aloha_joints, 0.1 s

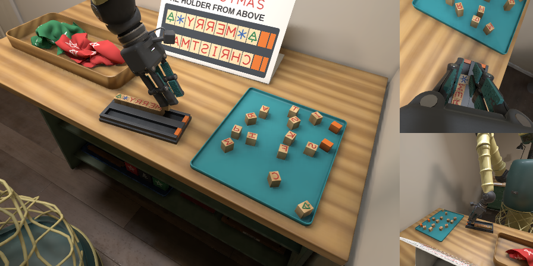R joints 136 1 27 123 -84 -47 -31, 629 -105 86, 28 -39 -88, -81 -59 1, 23. Torso joints 612. Base. Camera 395 -594 523, 38 57 -73, 84 -54 1
[2.382, 0.010, 0.477, 2.151, -1.466, -0.812, -0.533, 0.21, 0.612, 0.000, 0.000, 0.000]

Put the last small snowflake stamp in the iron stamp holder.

[2.366, -0.002, 0.469, 2.148, -1.483, -0.802, -0.511, 0.15, 0.612, 0.000, 0.000, 0.000]
